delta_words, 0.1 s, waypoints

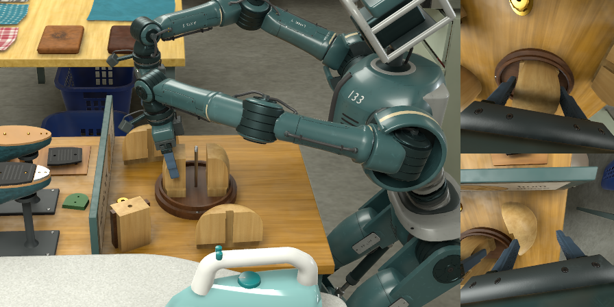R -185 906 1759, 0 100 0, -28 1 96, 75. L -108 952 1566, 23 97 2, -7 0 100, 83. Base. Camera 1039, 1 51 86, 100 -3 0

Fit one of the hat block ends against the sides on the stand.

R up 1 cw 1 L up 8 ccw 1 B501500500
